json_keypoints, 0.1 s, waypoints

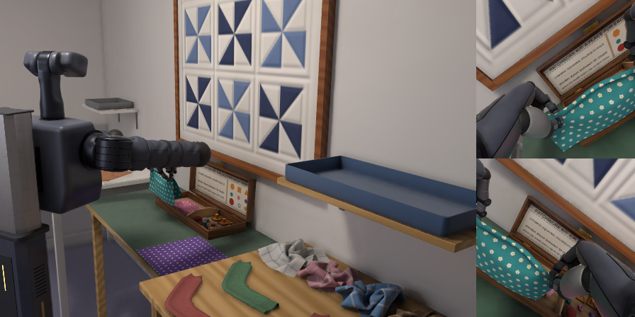R 590 -55 178, 31 -4 -95, 87 -40 30, 0, tips 15 39 123, 17 52 124, 6 45 63, -10 43 56, -22 42 51. L 683 102 178, 18 -25 -95, -78 55 -29, 0, tips 15 -41 124, 16 -55 125, 6 -45 63, -10 -43 56, -22 -42 51. Base. Camera -956 -1141 705, 87 43 -23, 44 -90 1
{"right": {"points": [552.3, -50.6, 291.9, 581.0, -51.0, 175.0, 598.3, -59.0, 181.0], "thumb": [15.4, 38.9, 123.4], "index": [17.3, 51.7, 124.3], "middle": [6.4, 45.2, 62.8], "ring": [-9.9, 42.8, 55.8], "little": [-22.0, 42.1, 51.1]}, "left": {"points": [662.3, 133.0, 291.7, 675.5, 108.0, 174.6, 691.1, 97.0, 180.5], "thumb": [15.3, -41.3, 123.5], "index": [16.4, -55.1, 124.7], "middle": [6.3, -44.9, 62.9], "ring": [-10.1, -42.9, 55.9], "little": [-21.8, -41.5, 51.0]}, "base": [0.0, 0.0, 0.000]}

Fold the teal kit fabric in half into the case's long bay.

{"right": {"points": [565.8, -88.7, 293.3, 590.5, -87.1, 175.5, 608.7, -95.5, 181.0], "thumb": [16.1, 50.0, 119.4], "index": [18.9, 40.8, 119.5], "middle": [6.4, 44.8, 63.3], "ring": [-10.1, 42.4, 56.3], "little": [-21.4, 41.6, 51.3]}, "left": {"points": [675.2, 95.8, 293.5, 685.5, 72.9, 175.7, 701.6, 61.6, 181.1], "thumb": [16.6, -53.3, 118.9], "index": [18.4, -43.2, 120.1], "middle": [6.3, -44.6, 62.5], "ring": [-10.6, -42.5, 56.3], "little": [-21.4, -41.5, 51.0]}}
